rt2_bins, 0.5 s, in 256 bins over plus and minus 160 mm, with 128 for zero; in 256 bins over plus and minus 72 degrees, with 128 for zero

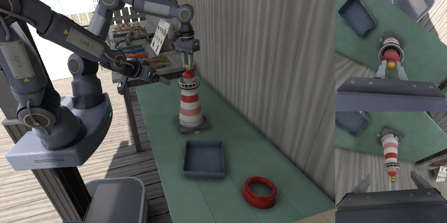R 425 6 335, 53 58 -61, -74 67 0, 110. L 564 160 326, 0 0 -100, -65 76 0, 25. Base. Camera 504 -783 661, -5 85 -52, 99 0 -10

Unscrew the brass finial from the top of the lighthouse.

0 128 128 128 128 128 128 0 127 128 128 129 129 232 255 128 128 128
